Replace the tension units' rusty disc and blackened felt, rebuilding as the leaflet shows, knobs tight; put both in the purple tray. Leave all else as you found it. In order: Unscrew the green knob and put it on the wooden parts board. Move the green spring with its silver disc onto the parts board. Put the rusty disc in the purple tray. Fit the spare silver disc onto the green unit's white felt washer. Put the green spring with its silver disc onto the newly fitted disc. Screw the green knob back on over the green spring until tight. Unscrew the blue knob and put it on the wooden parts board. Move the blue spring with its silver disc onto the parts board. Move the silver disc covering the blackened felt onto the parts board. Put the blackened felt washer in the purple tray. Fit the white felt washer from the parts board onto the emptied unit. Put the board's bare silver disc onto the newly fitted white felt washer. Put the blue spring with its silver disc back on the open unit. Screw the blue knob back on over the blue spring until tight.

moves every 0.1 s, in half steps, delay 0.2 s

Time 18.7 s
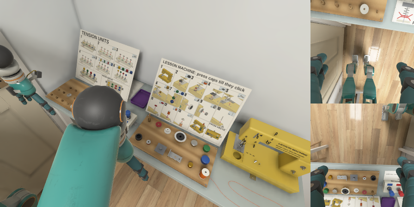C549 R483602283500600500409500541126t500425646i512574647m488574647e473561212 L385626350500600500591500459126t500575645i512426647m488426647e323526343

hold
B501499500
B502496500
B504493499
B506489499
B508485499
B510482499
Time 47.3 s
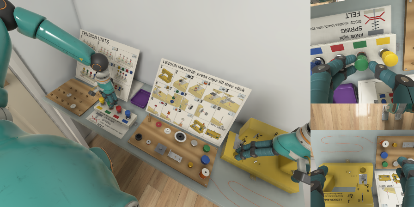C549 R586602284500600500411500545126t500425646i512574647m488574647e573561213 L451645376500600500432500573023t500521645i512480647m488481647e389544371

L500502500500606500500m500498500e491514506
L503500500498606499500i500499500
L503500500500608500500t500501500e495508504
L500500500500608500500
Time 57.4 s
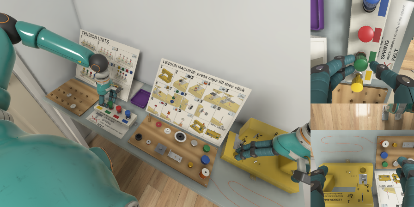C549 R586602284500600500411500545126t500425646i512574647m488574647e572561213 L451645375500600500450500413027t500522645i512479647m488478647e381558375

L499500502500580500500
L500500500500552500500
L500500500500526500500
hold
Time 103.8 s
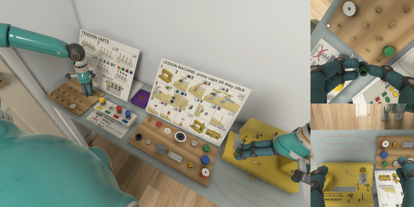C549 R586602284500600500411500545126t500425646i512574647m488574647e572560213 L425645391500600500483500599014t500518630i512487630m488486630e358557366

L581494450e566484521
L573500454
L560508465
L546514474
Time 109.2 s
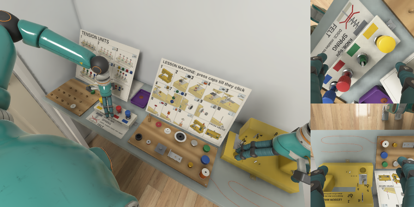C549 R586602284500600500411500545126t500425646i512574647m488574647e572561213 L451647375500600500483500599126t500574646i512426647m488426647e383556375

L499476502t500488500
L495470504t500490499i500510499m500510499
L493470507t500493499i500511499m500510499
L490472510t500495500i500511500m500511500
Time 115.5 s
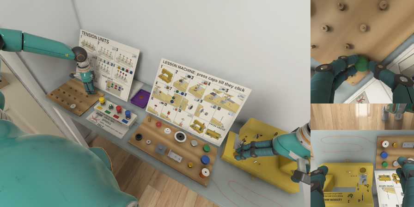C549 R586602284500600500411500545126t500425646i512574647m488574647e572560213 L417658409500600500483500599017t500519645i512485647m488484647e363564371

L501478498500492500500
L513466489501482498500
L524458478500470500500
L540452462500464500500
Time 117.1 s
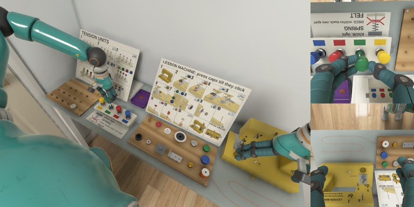C549 R586602284500600500411500545126t500425646i512574647m488574647e572560213 L450640376500600500415500553017t500518645i512485647m488484647e381550372

hold
hold
hold
L502502501
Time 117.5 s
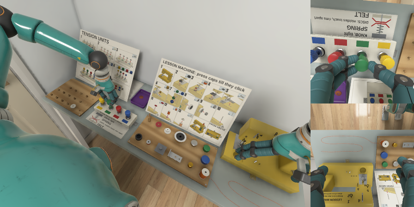C549 R586602284500600500411500545126t500425646i512574647m488574647e572560213 L451642375500600501412500547017t500518645i512485647m488484646e383551373

L502508501
L500512500
L500514500
L500512500
L500508500
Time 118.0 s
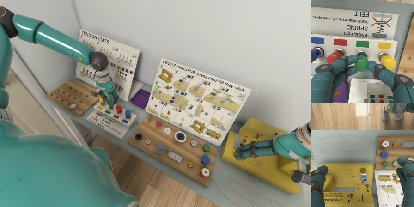C549 R586602284500600500411500545126t500425646i512574647m488574647e572560213 L451643376500600500412500547017t500518645i512485647m488484646e383552373

hold
hold
L499502502500508500500
L499502502500518500500
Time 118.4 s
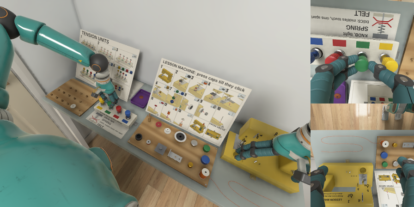C549 R586602284500600500411500545126t500425646i512574647m488574647e572560213 L451645375500600500412500547017t500518645i512485647m488485646e384552374

L499502502500534500500
L500502503500552500500
L502502501500576500500
L502502501500596500500e499504502
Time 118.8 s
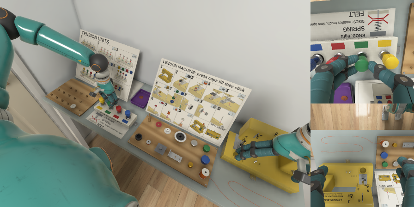C549 R586602284500600500411500545126t500425646i512574647m488574647e572560213 L451645375500600500422500563017t500518645i512485647m488484646e383553374

L500502500500604500500
L500502500500606500500
L500502500500606500500
L500502500500606500500e502506501
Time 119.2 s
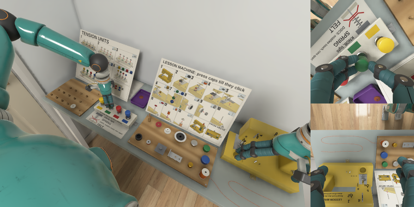C549 R586602284500600500411500545126t500425646i512574647m488574647e572560213 L451645375501600500482500598017t500518645i512485647m488485646e382555374

L500502500500608500500
L500502500502606501500
L500502500500606500500
L500502500500606500500e499506502
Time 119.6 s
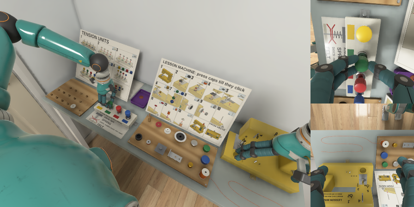C549 R586602284500600500411500545126t500425646i512574647m488574647e572561213 L451645375500600500557500582017t500518645i512485647m488485646e382556375

L500502500500606500500
L500502500500604500500
L500502500500606500500e496508502
L498502499501606498500
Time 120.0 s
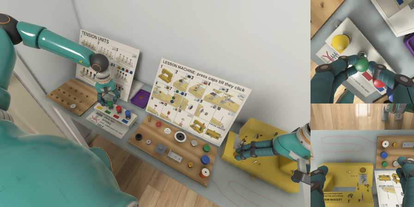C549 R586602284500600500411500545126t500425646i512574647m488574647e572560213 L451645375500600500598500518017t500518645i512485647m488485646e381558375

L498502499500606500500e497502500
L497502500500604500500
L499502502500606500500
L497502500500606500500e494506501
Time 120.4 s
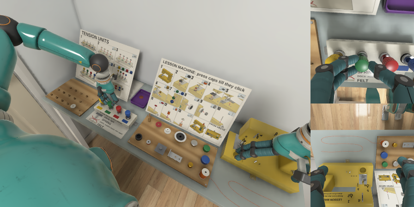C549 R586602284500600500411500545126t500425646i512574647m488574647e572560213 L451645375500600500581500442017t500519645i512486647m488485646e381560376

L497502500500604500500
L499502502500604500500
L499502502500606500500e497502500
L497502500500606500500
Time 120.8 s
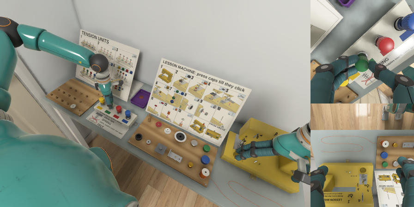C549 R586602284500600500411500545126t500425646i512574647m488574647e572560213 L451645375500600500517500401017t500519645i512486647m488485646e380561376

L497502500500604500500
L499502502500606500500
L499502502500606500500e497502500
L499502502500600500500
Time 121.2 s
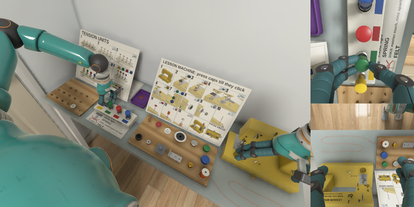C549 R586602284500600500411500545126t500425646i512574647m488574647e572560213 L451645375500600500442501419017t500519645i512486646m488485646e379562376

L499502502499580502500
L499502502499552502500
L499502502500526500500
hold
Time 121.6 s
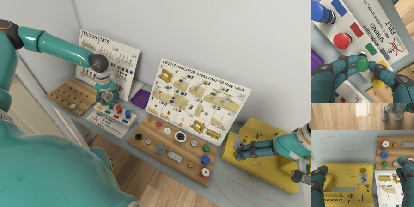C549 R586602284500600500411500545126t500425646i512574647m488574647e572561213 L451645375500600500404500471017t500519645i512486647m488485646e379563376

hold
Lt500491497i500507498m500506498
L499502502500494500500t500497499i500502499m500502499
L499502502500482500500t500501500i500499500m500499500
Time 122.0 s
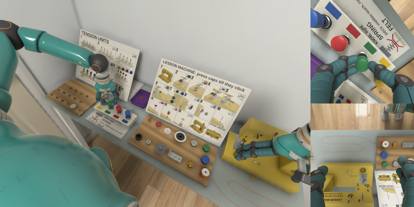C549 R586602284500600500411500545126t500425646i512574647m488574647e572561213 L451645375500600500402500478017t500519645i512486647m488485646e379564376

L499502502500466500500t500502500i500498500m500498500
L499500502500434500500t500503500i500497500m500497500e504490498
L500500500500404500500m500498500
L501498498500392500500t500501500
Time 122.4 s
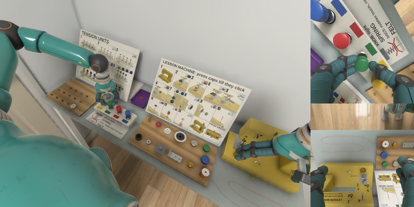C549 R586602284500600500411500545126t500425646i512574647m488574647e572561213 L451645375500600500408500461021t500520645i512483647m488482646e379564376

L500500500500392500500t500499500
L502500501500390500500t500499500i500497500m500499500e506492499
L500500500500390500500t500500501m500498500
L501498498500390500500t500501500
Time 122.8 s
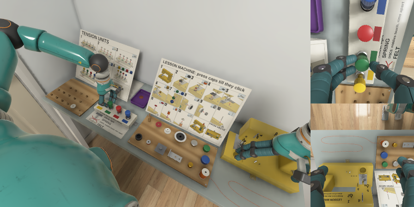C549 R586602284500600500411500545126t500425646i512574647m488574647e572560213 L451645375500600500464500407023t500521645i512482647m488481646e379563376

L503498500500390500500e501490498
L502500501500390500500
L500500500500392500500
L498502499500392500500e501492498
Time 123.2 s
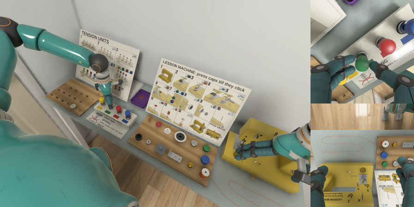C549 R586602284500600500411500545126t500425646i512574647m488574647e572561213 L451645375500600500544500410026t500522645i512479647m488479646e380561376

L500500500500390500500
L502498501500390500500
L502500501499390502500e503492500
L500500500499390502500
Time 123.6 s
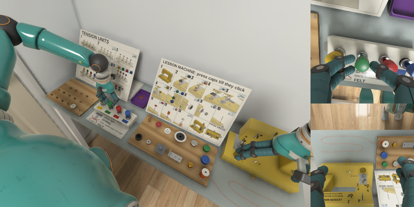C549 R586602284500600500411500545126t500425646i512574647m488574647e572560213 L451645375500600500596500471027t500522645i512479647m488479646e380559375

L500500500500388500500
L500500500500392500500e503492500
L499500502500390500500
L500498500502390501500e507490497
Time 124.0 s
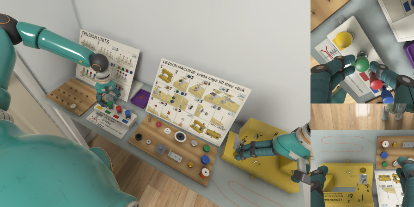C549 R586602284500600500411500545126t500425646i512574647m488574647e572560213 L451645375500600500587500550027t500522645i512479647m488479646e381558375

L500500500500390500500
L500500500500390500500e504490498
Re502508501 L497502500499390502500
L502498501500390500500e505486496
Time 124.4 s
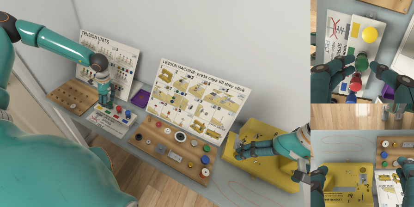C549 R586602284500600500411500545126t500425646i512574647m488574647e572560213 L451645376501600500522500597027t500522645i512479647m488479646e382556375

L500500500500392500500
L502494501500392500500
L498502499499394502500e501492498
L500500500500416500500
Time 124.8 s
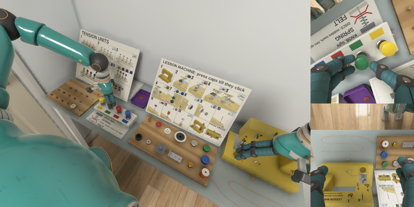C549 R586602284500600500411500545126t500425646i512574647m488574647e572560213 L451645376500600500444500583027t500522645i512479647m488479646e383554374

L500500500500444500500
L500500500500472500500
hold
L500500500
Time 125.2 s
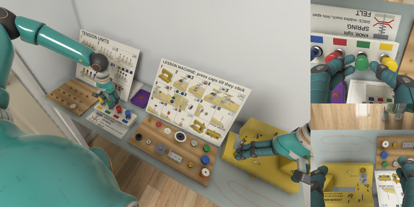C549 R586602284500600500411500545126t500425646i512574647m488574647e572561213 L451645376500600500409500542027t500522645i512479647m488479646e383553374

hold
Lt500497501i500505500m500503501
L500500500500502500500t500496501m500504501
L500500500500504500500t500496500i500506500m500504500
L500500500500510500500i500506500m500506500
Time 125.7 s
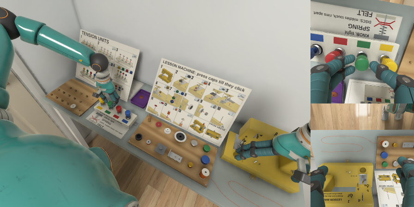C549 R586602284500600500411500545126t500425646i512574647m488574647e572561213 L451645376500600500409500541025t500522645i512480647m488479646e383553374

L500500500500520500500t500500499i500501500m500506500
L500500500500538500500t500499500i500502499m500501500e498496499
L499500502500558500500t500493498i500506498m500503498
L500500500500580500500t500489496i500509496m500505497
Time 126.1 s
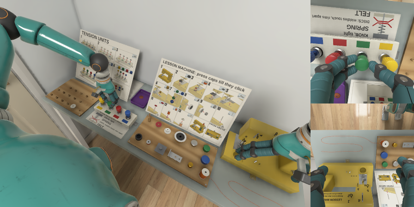C549 R586602284500600500411500545126t500425646i512574647m488574647e572561213 L451645375500600500413500549020t500520646i512483648m488484647e383553374

L500500500500596500500t500491497i500509497
L500500500500606500500t500490497i500509497m500506498e499506502
L498500499500606500500t500490497i500510497m500507498
L498500499500606500500t500488496i500511496m500508497
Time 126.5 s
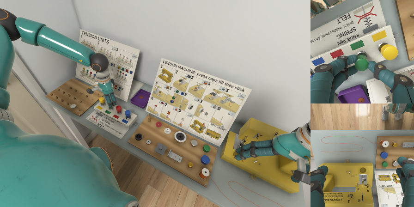C549 R586602284500600500411500545126t500425646i512574647m488574647e572561213 L451645376500600500452500588017t500518645i512484647m488484646e383555374

L498500499500606500500t500487495i500512496m500509497
L498500499500606500500e499506502
L498500499500604500500i500511496
L500500500500606500500
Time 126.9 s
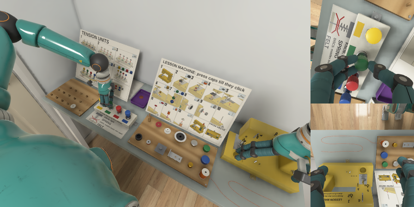C549 R586602284500600500411500545126t500425646i512574647m488574647e572561213 L451645376500600500529500596017t500518645i512484647m488484646e382557375

L497500500500608500500e496506502
L497500500500606500500
L497500500500606500500
L499500502500608500500e499506502
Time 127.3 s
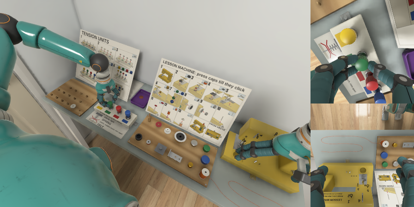C549 R586602284500600500411500545126t500425646i512574647m488574647e572561213 L451645375500600500588500547017t500518645i512485647m488485646e381558375

L499500502500606500500
L499500502500606500500
L499500502500606500500e497502500
L499500502501604498500
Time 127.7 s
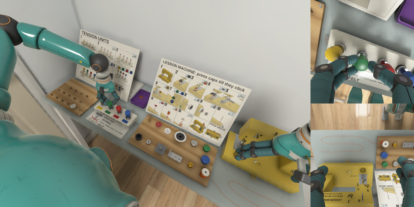C549 R586602284500600500411500545126t500425646i512574647m488574647e572561213 L451645375500600500595500469017t500518645i512485647m488485646e381559376

L499500502501606498500
L499500502500606500500e497502500
L499500502500606500500
L500500503500606500500
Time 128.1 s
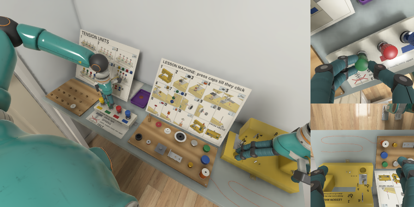C549 R586602284500600500411500545126t500425646i512574647m488574647e572561213 L451645375500600500554500416017t500518645i512484647m488485646e380561376

L500500503500606500500
L499500502500606500500e497502500
L502500501500606500500
L502500501500606500500
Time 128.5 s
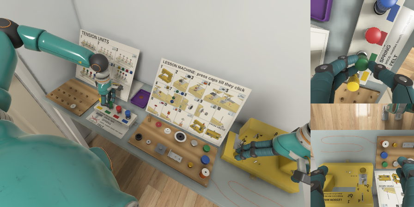C549 R586602284500600500411500545126t500425646i512574647m488574647e572561213 L451645375500600500468500405017t500518645i512484647m488485646e380562376

L500500500498600499500e497504500
L500500500498578499500
L500500500500554500500
L500500500500528500500
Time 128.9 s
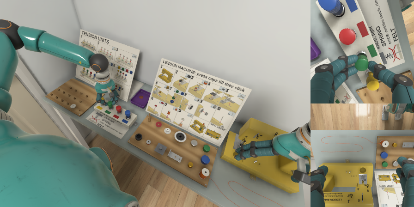C549 R586602284500600500411500545126t500425646i512574647m488574647e572561213 L451645375500600500411500454017t500518645i512484647m488485646e379563376

hold
hold
L500500500500498500500t500490496i500508497m500507497
L500500500500494500500t500497499i500503499m500502499
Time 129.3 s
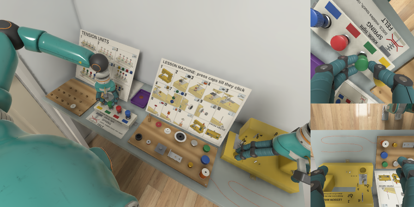C549 R586602284500600500411500545126t500425646i512574647m488574647e572561213 L451645375500600500402500478017t500518645i512484647m488485646e379564376

L500500500500484500500t500501500i500499500m500499500
L500500500500468500500t500502500i500498500m500498500
L500500500500436500500t500503500i500497500m500497500e501492498
L500500500500406500500t500503500i500496500m500497500
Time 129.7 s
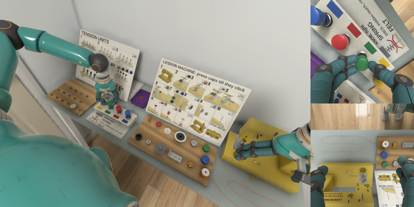C549 R586602284500600500411500545126t500425646i512574647m488574647e572561213 L451645375500600500404500473019t500519646i512483647m488484646e379564376

L501500498500394500500m500497500
L501502498500390500500t500501500i500497500m500497500
L500500500500390500500e504488498
L500500500500390500500
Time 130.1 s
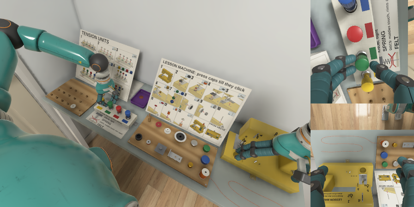C549 R586602284500600500411500545126t500425646i512574647m488574647e572560213 L451645375500600500437500422026t500523646i512480647m488481647e379563376

L500498500502392501500
L500498500500392500500
L500500500500390500500i500500499e501492498
L502500501500388500500
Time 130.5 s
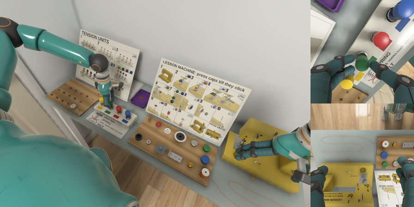C549 R586602284500600500411500545126t500425646i512574647m488574647e572561213 L451645375500600500514500401028t500523646i512478647m488479647e380561376

L502500501500390500500
L500502500500390500500e506494499
L500500500500392500500
L500498500500390500500
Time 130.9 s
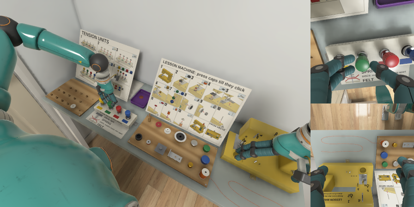C549 R586602284500600500411500545126t500425646i512574647m488574647e572561213 L451645375500600500583500444028t500523646i512478646m488479647e380560376

L500500500499392502500e506490499
L500500500499390502500
L500500500500390500500
L500500500500388500500
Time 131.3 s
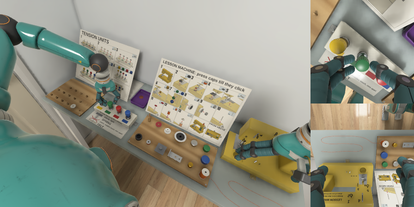C549 R586602284500600500411500545126t500425646i512574647m488574647e572561213 L451645375500600500598500521028t500523646i512478646m488479647e381558375

L499500502500390500500e504490498
L499500502502392501500
L502498501500390500500
Re498500499 L500502500500392500500e507490497
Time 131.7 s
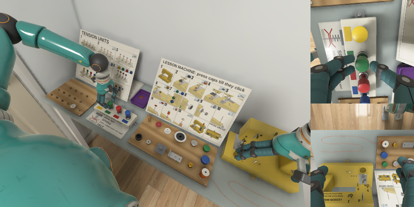C549 R586602284500600500411500545126t500425646i512574647m488574647e572561213 L451645375500600500551500586028t500523646i512478646m488479647e381557375

L500500500500390500500
L498500499499390502500
L500498500500390500500
L500500500500394500500e505488496
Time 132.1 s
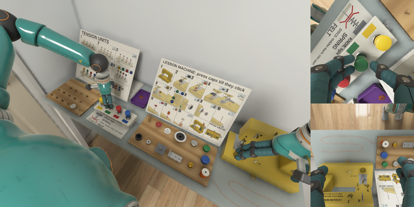C549 R586602284500600500411500545126t500425646i512574647m488574647e572560213 L451645376500600500472500596028t500523646i512478646m488479647e383555374

L500500500500418500500
L500500500500446500500
L500498500500474500500
hold
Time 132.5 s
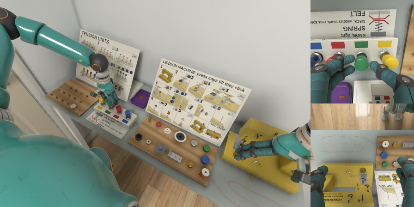C549 R586602284500600500411500545126t500425646i512574647m488574647e572561213 L451645376500600500414500552028t500523646i512478646m488479647e383553374

L500500500500498500500
hold
hold
L500500500500504500500t500495500i500503500m500504500
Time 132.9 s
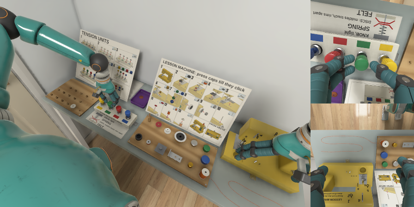C549 R586602284500600500411500545126t500425646i512574647m488574647e572560213 L451645376500600500409500541028t500523646i512478646m488479647e383553374

L500500500500506500500i500504500m500505500
L500500500500510500500t500495500i500504500m500505500
L500500500500518500500t500499500i500504500m500505500
L500500500500538500500i500504500m500501500
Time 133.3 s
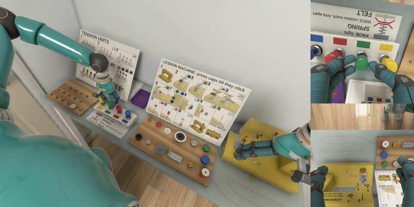C549 R586602284500600500411500545126t500425646i512574647m488574647e572560213 L451645376500600500409500542024t500521646i512479646m488480647e383553374

L500500500500558500500t500498499i500499500
L500502500500580500500t500492497i500503499m500504498e499504502
L500502500500596500500t500487495i500506497m500508497
L500500500500604500500t500486495i500510497m500511497
